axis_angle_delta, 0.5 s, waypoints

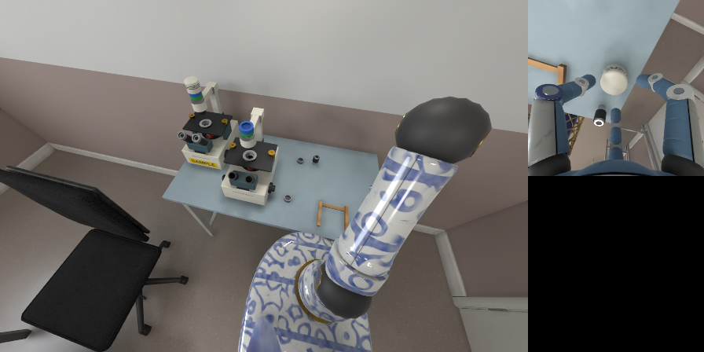R 408 -242 85, 1 1 -100, -24 -97 -1, 67, tips 0 -41 146, 36 21 146, -37 21 147. Base. Camera 10 164 717, 55 11 -83, 19 -98 0

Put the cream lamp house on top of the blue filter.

position: -0.4 0.2 -2.9; gripper: 6.7; thumb: 0.0 0.0 0.0; index: 0.0 0.0 0.0; middle: 0.0 0.0 0.0
base: 0.0 0.0 0.0
